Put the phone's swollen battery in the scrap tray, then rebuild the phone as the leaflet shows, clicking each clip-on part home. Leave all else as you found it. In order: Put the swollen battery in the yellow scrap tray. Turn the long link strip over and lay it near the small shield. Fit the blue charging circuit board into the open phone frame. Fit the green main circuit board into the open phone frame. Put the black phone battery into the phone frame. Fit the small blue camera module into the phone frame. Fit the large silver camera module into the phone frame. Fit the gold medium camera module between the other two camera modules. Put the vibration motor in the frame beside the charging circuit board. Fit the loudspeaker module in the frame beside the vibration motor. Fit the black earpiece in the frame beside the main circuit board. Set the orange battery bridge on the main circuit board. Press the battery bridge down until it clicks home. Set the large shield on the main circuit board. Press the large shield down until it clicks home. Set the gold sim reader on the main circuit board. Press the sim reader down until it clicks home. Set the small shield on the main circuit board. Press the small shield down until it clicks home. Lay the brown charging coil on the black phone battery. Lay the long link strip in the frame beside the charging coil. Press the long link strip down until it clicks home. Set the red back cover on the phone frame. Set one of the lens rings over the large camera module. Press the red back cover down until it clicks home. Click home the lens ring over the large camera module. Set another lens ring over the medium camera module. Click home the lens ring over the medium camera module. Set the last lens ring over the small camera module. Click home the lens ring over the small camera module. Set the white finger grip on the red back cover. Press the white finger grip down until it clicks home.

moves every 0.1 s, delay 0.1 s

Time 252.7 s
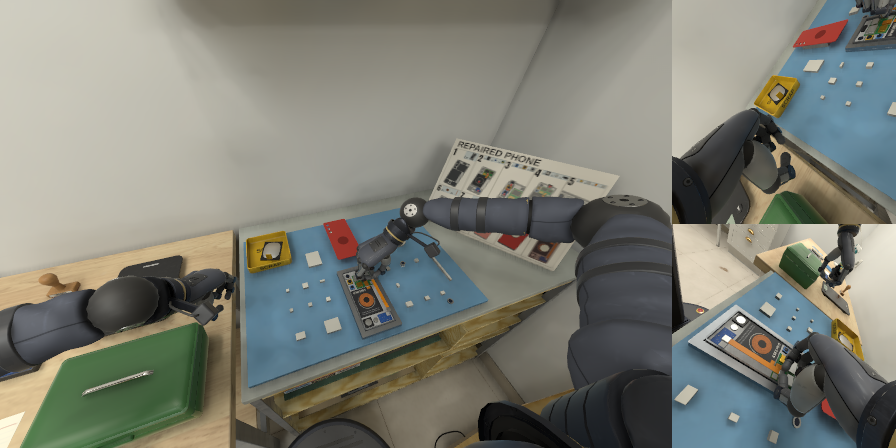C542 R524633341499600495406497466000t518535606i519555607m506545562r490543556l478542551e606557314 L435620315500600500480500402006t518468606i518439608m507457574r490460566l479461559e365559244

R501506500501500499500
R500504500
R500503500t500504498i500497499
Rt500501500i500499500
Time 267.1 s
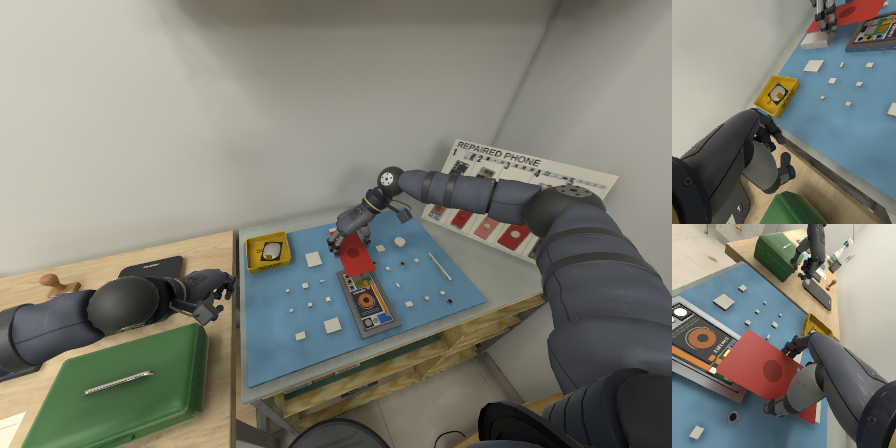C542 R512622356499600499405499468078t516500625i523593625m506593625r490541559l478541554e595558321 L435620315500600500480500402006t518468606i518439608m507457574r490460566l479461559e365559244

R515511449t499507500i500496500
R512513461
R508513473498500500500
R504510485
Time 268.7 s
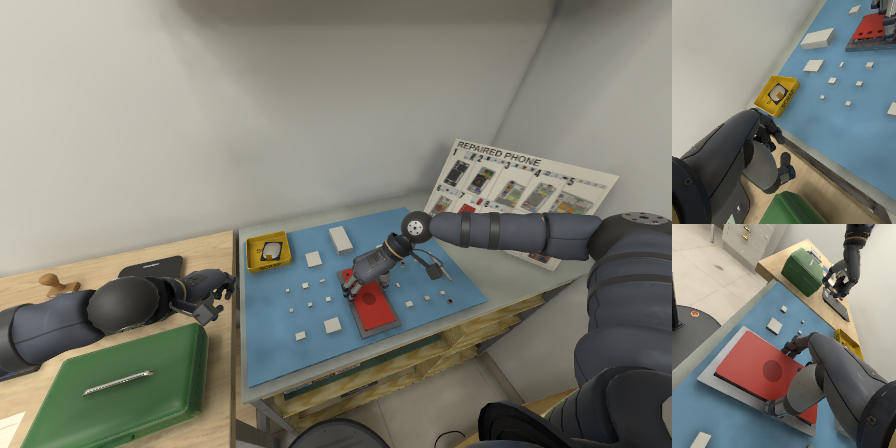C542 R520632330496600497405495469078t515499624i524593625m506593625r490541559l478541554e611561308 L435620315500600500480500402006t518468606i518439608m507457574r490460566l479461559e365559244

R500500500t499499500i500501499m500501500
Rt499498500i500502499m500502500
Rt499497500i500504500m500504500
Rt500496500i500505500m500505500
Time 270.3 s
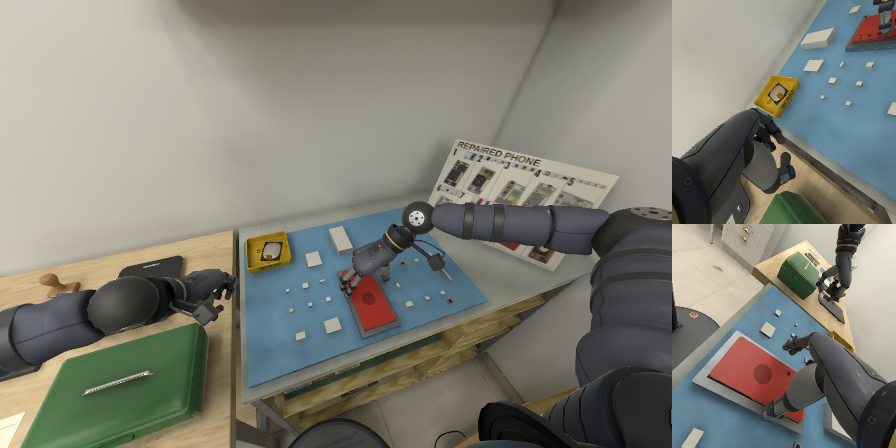C542 R519626331496600498405495469096t515491624i524603625m506602625r490541565l479539559e611558309 L435621315500600500480500402006t518468606i518439608m507457574r490460566l479461559e365559244

R499495503
hold
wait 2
Rm500499500
Rt500499500i497500500m499486499
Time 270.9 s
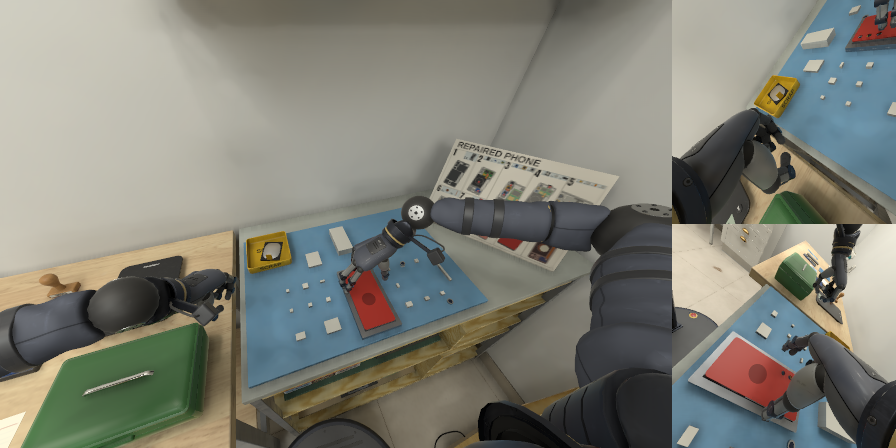C542 R519624333496600498405495469096t515491624i524603625m506602625r490540566l479539559e611557309 L435621315500600500480500402006t518468606i518439608m507457574r490460566l479461559e365559244

Rt500498500i494502500m498457484
Rt500497499i493503499m499445461
Ri494502499m501460454
Rm502483466
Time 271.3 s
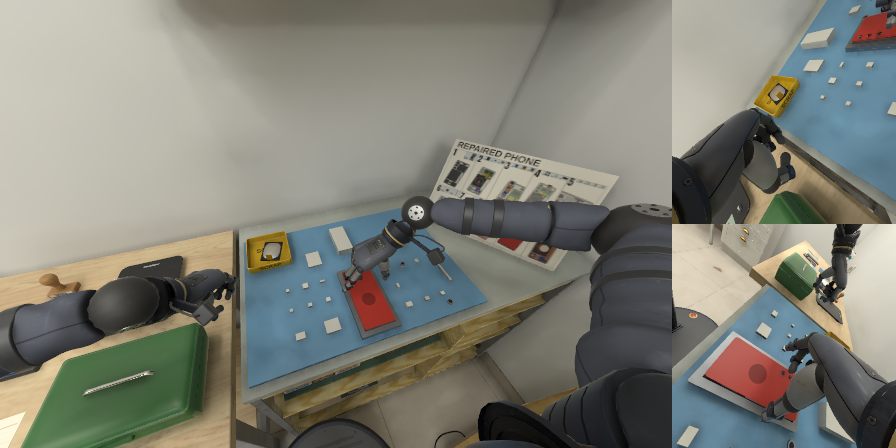C542 R519624333496600498405495469078t515490624i518605624m505560610r490540566l479539559e611557309 L435621315500600500480500402006t518468606i518439608m507457574r490460566l479461559e365559244

hold
Rm500499495
Rm500500498
R507498499500498500500t500513502i500492502 L508498501500502500500t500495500i500505500
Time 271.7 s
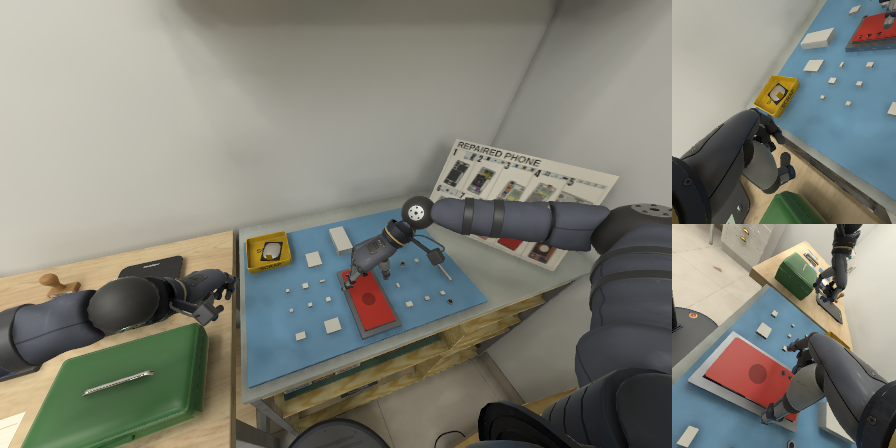C542 R519624333496600498405495469071t515488623i515606624m506543576r490540566l479539559e611557309 L435621315500600500480500402006t518468606i518439608m507457574r490460566l479461559e365559244

R519494498500495500500t500516500i500489502 L523494504500506500500
R534494497500492500500t500515498i500489501 L541492508500510500500i500505500
R548496497500488500500t500510493i500488495 L557494511501513500500t500498500i501505500e523503551
R556499496500486500500t501511485i500489490 L566497512501515500500i501505500e531501558
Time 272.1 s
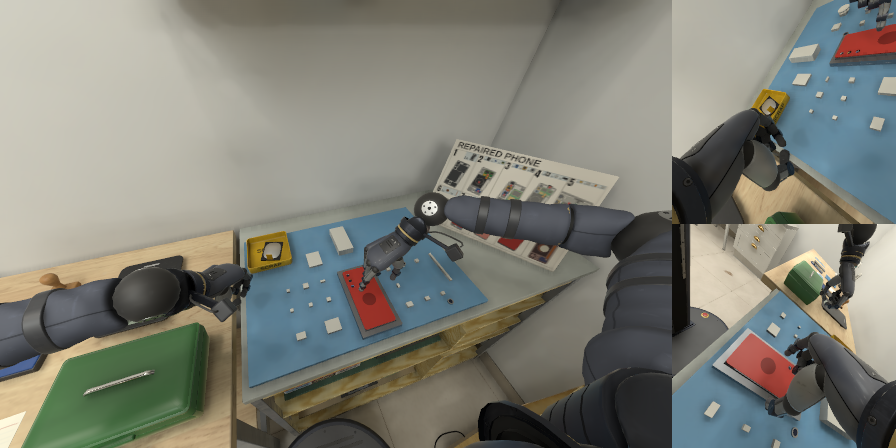C542 R527622332496600498408496462051t515503624i515595626m506544575r490540566l479539559e615557305 L445619317500600500472500404000t518464606i518443608m507457574r490460566l479461559e369560253

R558502496500486500500t501510485i501487482 L569499512501516500500t500499500i501505499
R557505495500486500500t501511489i501490487 L568501512501516499500t500498500
R556507495499485500500t501513495i501490492 L567503512501516499500t500496500
R553511495499485499500i501490498 L567506512501516499500t500496500e549505543
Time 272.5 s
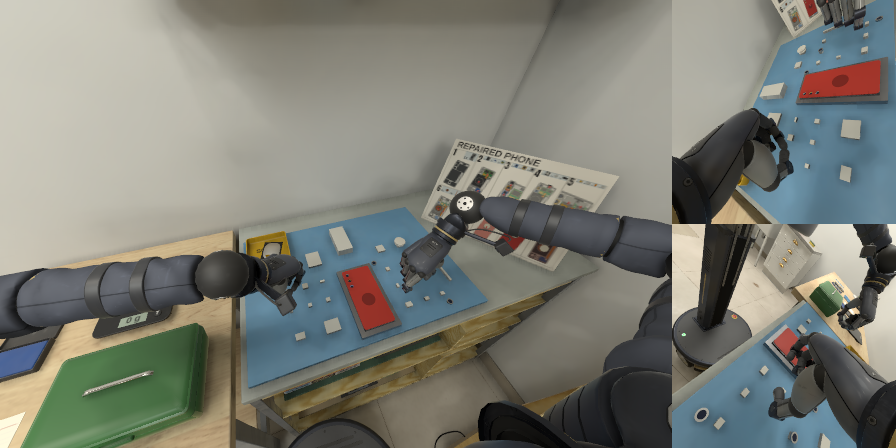C542 R554623330496600497419495442027t517518607i516577608m506544575r490540566l479539559e623556293 L477618323501600501448501414000t518462607i519449608m507457574r490460566l479461559e384561277

R548515496500487499500t501510500i502488500 L568508512501515499500t500495500e551505538
R539517497500489499500i501495500 L564510512501515499500t500499499i500503499e551507531
R527516498500492499500i500495500 L558513510501514499500t500498498m500500497r500500497l500500498e546509523
R515513498500495499500t500497500 L546515509501511499500l500500497
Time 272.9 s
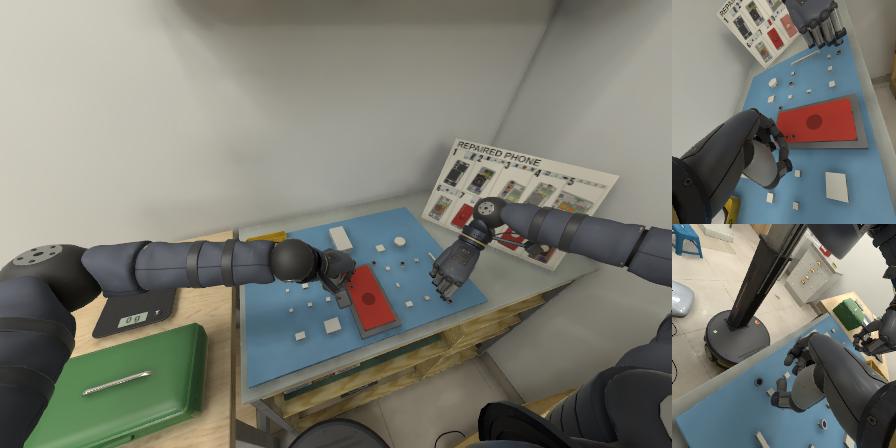C542 R573629328496600496431495428010t518530607i518566608m506544575r490540566l479539559e626557288 L506622328501600502430502429000t517460607i519448608m507457574r490460566l479461559e406564294

R507509499500497499500t499495499i500494499m500500498r500500499l500501499 L532515507501509499500m500500497r500500497
R502505500t500501499i500499500m500500499r500500501l501500500 L520513504500506499500m500500497r500499498l500499498
R500502500500499500500t500502499i500498499r500500499 L510509502500503499500t501498499r500499498
Rt500502500i500501500m500500501r500500501l500500501 L503505501r500499498l500499499
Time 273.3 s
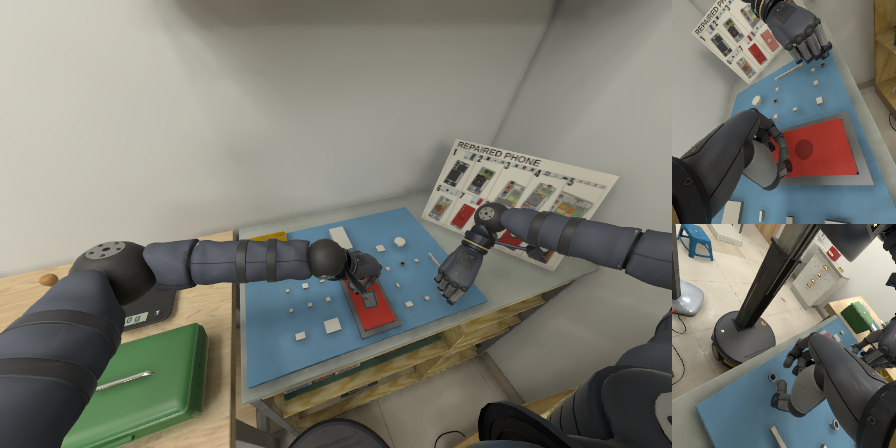C542 R576633328497600496433495425010t517528606i518562607m506544573r490540566l479539559e626557288 L519628330502600502422503437000t517460606i519449608m507457570r490459562l479460556e420567299

Ri500499500 L500502500
Rt500501501i500501501
Ll501500499
Rt500501500
hold
Lt500499499
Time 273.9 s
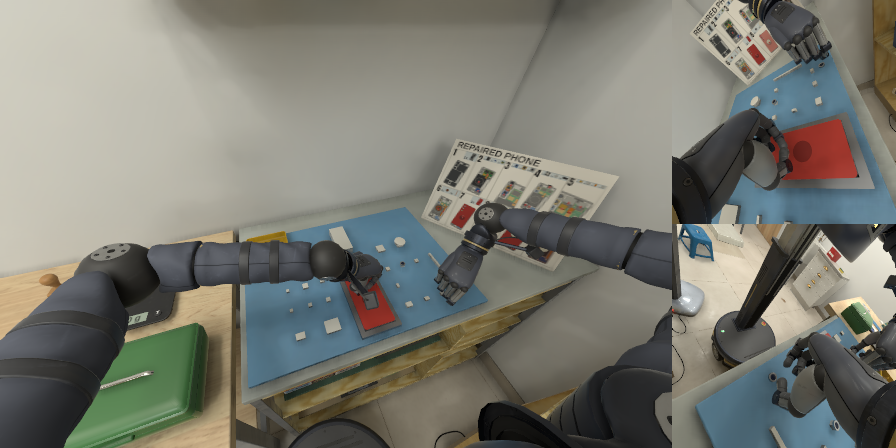C542 R576633328497600496434495425008t517530607i518563608m506544574r490540566l478539560e626558288 L519629331503600502422503438000t518460606i519449608m507457569r490459561l479460555e421569299

Li500501499m500500499
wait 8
R501506500 L500505501t500498499
R501512500 L500509501501501500500
R500515500 L500510501
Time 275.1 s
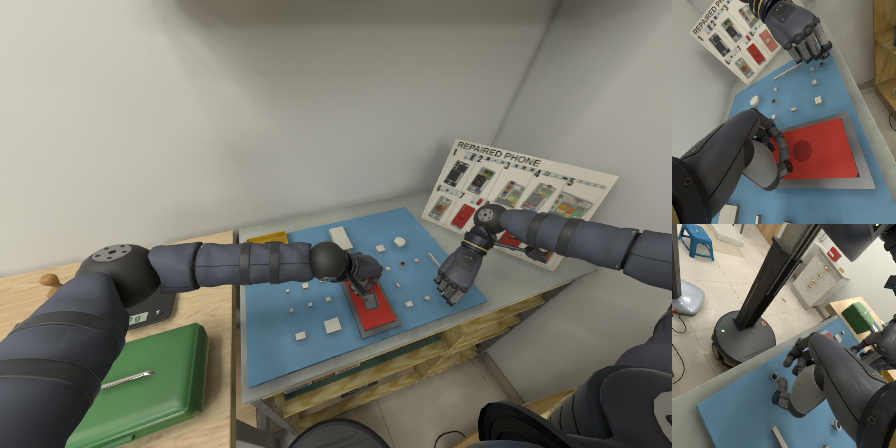C542 R576635328497600496434495425008t517530606i518563608m506544574r490540566l478539560e626558288 L519630331502600502422503438000t517461606i519449608m507457568r490459561l479460555e421569299

R499514500 L500508501i501502499
R500510499 L500507500
R500506499 L500505500
R500503500 L500504500
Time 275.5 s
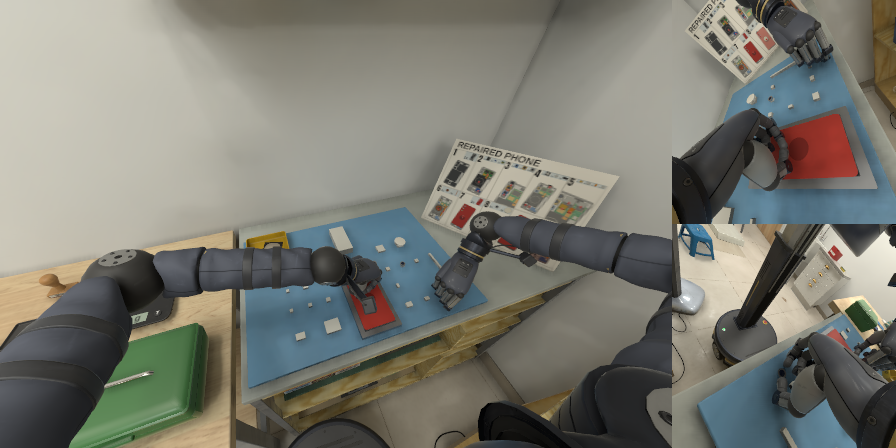C542 R576640328497600496434495425008t517530606i518563608m506544574r490540566l478539560e625559290 L519634331503600503421504438000t517461606i520449608m507457568r490459561l479460555e421572298

Rt500504500i500495500 L500503499
Rt500505500 L500503499
Ri500495500 L500503500
Rt500501500i500499500 L500505500i500502499
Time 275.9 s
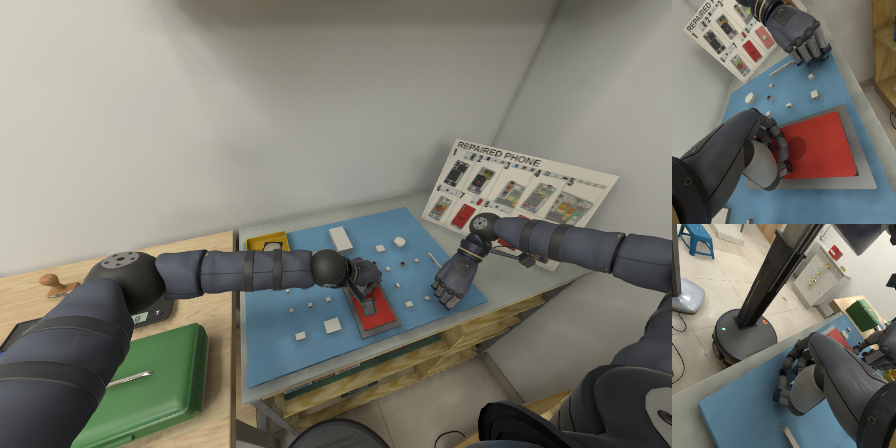C542 R576641328497600496434495425003t517533607i518560608m506544574r490540566l478539560e625560290 L519635331503600503421504438000t517461606i520449608m507457568r490459561l479460555e421573298

Rt501500499i501497498m500500499r500500499l501500499 L500508500
Rt501501498i501496497m500500497r500500497l501500497 L500510499t501497499i500502499
R500500500t501502498i501496498 L499513499i500503499r500500499
R500497501m500500497r500500497 L499514500m500499499l500500499e503504500
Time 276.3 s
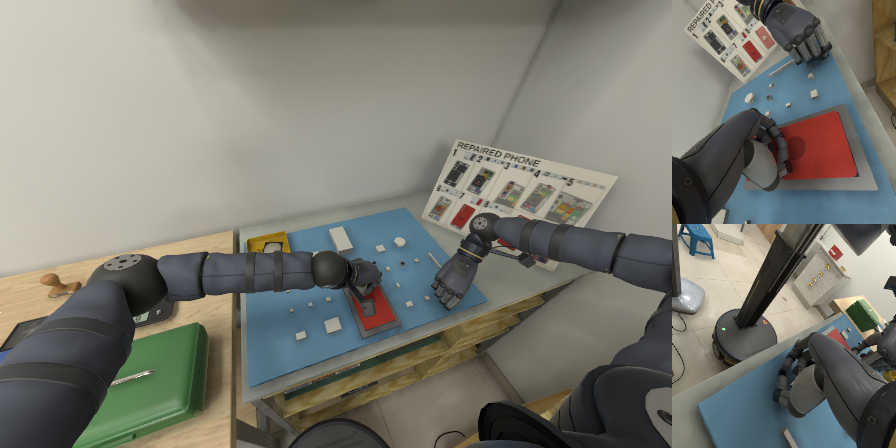C542 R576640328497600496434495425003t518533606i519559608m506544572r490540564l479539558e625560291 L520636332503600503421505438000t517461605i520450606m507457568r490459561l479460555e422574299

R500494501m500500497r500500497l500500498 Lr500499499
R501490502m500500497l500500498 L498508500
R501487503m500500497r500501497l500500498 L498503500
R501487502 L498497500
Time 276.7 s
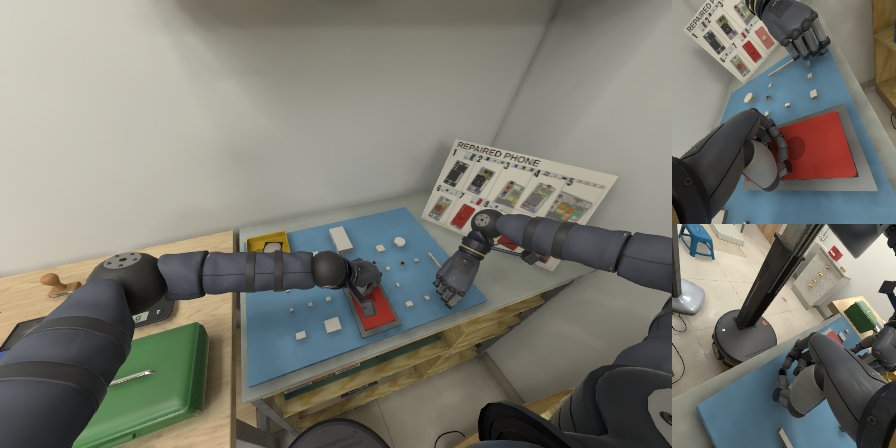C542 R576637328497600497434495425003t518533606i519559608m507544569r490540561l479539555e626559290 L520636332503600503421505438000t517460605i520450606m507456567r490458560l479460554e422573299

R500488500t499503499m500500498l500501498 L498491500m500500499r500500499
R499491500 L498485501
R500494500 L498482502
L497484504
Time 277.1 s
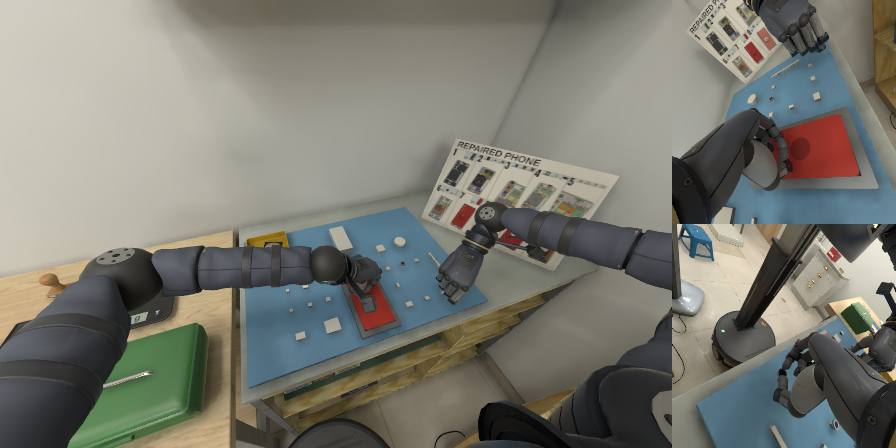C542 R576633328497600496434495425003t517533607i519559608m507544566r490541560l478540554e627558288 L519633331503600503421504438000t517461606i519450607m507456566r490458559l479460554e421571299

L496487505l500499500
L497491504
L498495502
Li500502499
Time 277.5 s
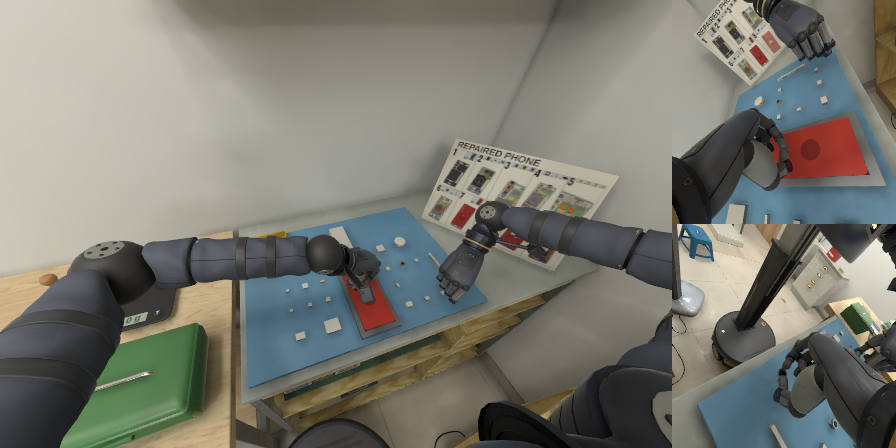C542 R576632328497600496434495425003t517533607i519559608m507544566r490541559l478540553e627558288 L518627333503600503421504438000t517461606i519450607m507456566r490458559l478459554e420567299

Lm500500501r500500501l501501501
Lt500498499i500501499
hold
R497499501500501500500 L499498500500499500500m500500501
R485496503500507500500e499495504 L495487497500496500500t500504501i499495501m499500502r500501502l500500501
R470492507500514499500e497496506 L490475494500492500500t499515501i498482501m499499503r499500503l500500502
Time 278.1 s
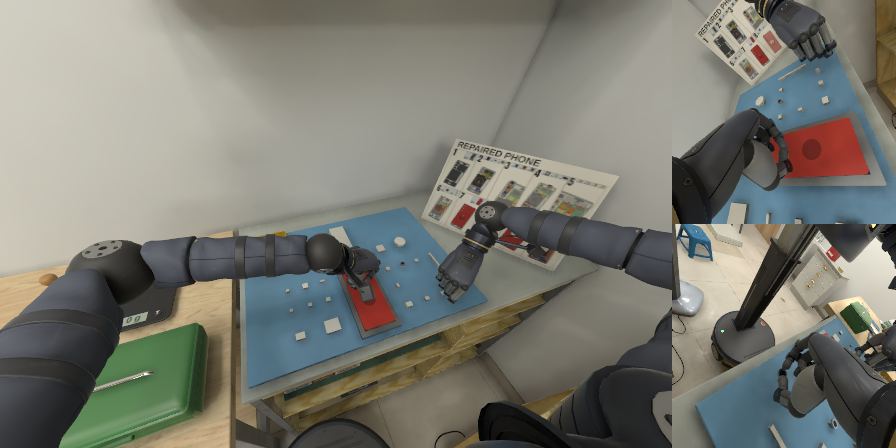C542 R575632328497600496432495427003t517533607i519559608m507544566r490541559l478540553e626558288 L517626333502600503422503437000t517461606i519449607m507456567r490458560l479460554e419567299

R452491512500521499500 L478467487499488500500t498521501i497475500m499499504r499499504e481479496
R440493514500526499500 L466465480499485501500t498518500i498479499m500500502r500499503l500500502
R434495516500528499500 L458469475499483501500t499511500m500501504r500500502l500500502
R433498516499529499500 L454478472499483501500
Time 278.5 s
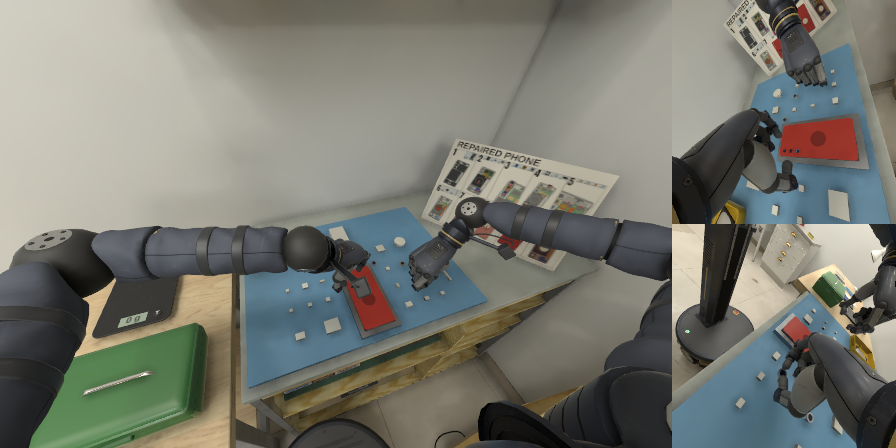C542 R554629334498600497412497452003t517533607i519559608m507544566r490541559l478540553e624557293 L507612327502600503436503424026t515481607i516424608m506455571r490458564l479460557e411559297

R433499517499529499500t501503498i500497499r500501499e480502527 L451486472499484501500t501501499i499500500m500501503r500501501l500500502
R434501517500529500500e477497529 L451492471498484501500t501500499i500501500
R439502515501527500500e474497529 L454497472498485501500r500501501
R445503513500524500500e472498528 L458502475498486501500r500501501l501501501
